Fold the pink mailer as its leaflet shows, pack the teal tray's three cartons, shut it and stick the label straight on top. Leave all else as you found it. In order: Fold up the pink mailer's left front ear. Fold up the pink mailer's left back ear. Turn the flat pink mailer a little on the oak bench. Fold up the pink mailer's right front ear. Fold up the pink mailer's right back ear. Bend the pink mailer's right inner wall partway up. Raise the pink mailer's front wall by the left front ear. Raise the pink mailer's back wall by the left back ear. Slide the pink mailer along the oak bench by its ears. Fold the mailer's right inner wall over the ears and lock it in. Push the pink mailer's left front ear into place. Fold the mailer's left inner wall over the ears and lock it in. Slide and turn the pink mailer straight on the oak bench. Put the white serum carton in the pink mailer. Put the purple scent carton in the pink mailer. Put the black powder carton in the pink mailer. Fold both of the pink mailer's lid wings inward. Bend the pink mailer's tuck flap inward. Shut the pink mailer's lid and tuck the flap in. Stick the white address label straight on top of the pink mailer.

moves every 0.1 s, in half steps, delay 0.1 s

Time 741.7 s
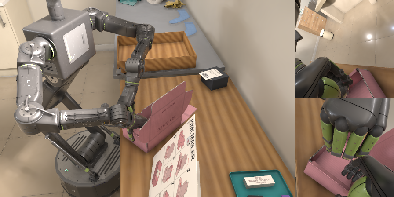C539 R483701432499600499566501575043t515518624i521576625m504576625r487576622l472579609e397645402 L479690453528595486562493578000t514456619i526447627m504452624r488449622l473447609e494638549

R517458544501518498500 L556474573506474520500i498502499e519490571
R527476562500524500500 L556476573504474519500t499495498i498506498m501502499e515488573
R532488570500528500500 L559480575504476519500t501480491i497513495m501507497e510498570
R529510566500524500500 L564488575503482518500t504468482i497519490m501510494e506504570
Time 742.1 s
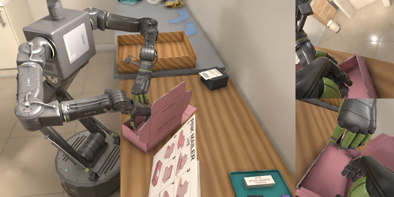C539 R488693442500600500577500564044t515517624i521577625m504576625r487576622l472579609e399641402 L491685469515599493546499589000t511458619i524451625m504450625r488449622l473447609e498636565

R524534553500518500500 L565494574499486516500t502477487i497512494m500509495
R518554535500510500500 L567502570497490512500t502488493i500503498m501509495
R513564520 L568510569496494510500t502497498i503496502m501508496
R509564513 L568514569495498508500t501505502i504493504m502506498
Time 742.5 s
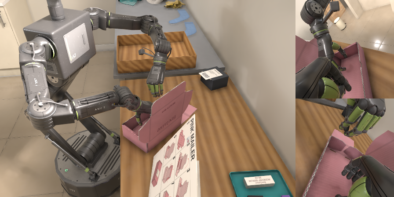C539 R494702452500600500583500555044t515517624i521577625m504576625r487576622l472579609e406644405 L505685485504600493537505593000t509451616i520460621m503446627r488449622l473447609e499638581

R505556510 L570514570495498508500t500509503i502490504m500504498
R505536508 L569514567496498507500i501493503e492510531
L567514566496498507500t500505502e493510522
R499500502 L560512559496500507500e494510513
